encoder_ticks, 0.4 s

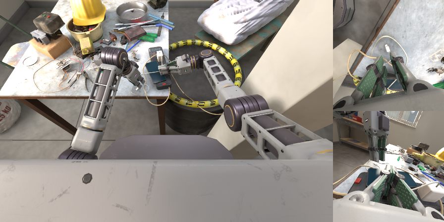R joints 45 -1 -11 31 84 -86 75, 666 23 810, -10 97 -23, 99 11 1, 0. L joints 16 7 -14 99 -162 93 161, 600 144 793, 28 -21 -94, 59 81 0, 20. Torso joints 346. Camera 88 0 1412, 48 0 -88, 0 -100 0
2561,2032,1927,2398,3008,1071,2907,0,2227,2125,1890,3169,203,3105,3882,20,346

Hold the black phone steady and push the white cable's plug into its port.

2560,2032,1919,2384,2994,1080,2904,0,2211,2127,1896,3168,203,3077,3884,20,345
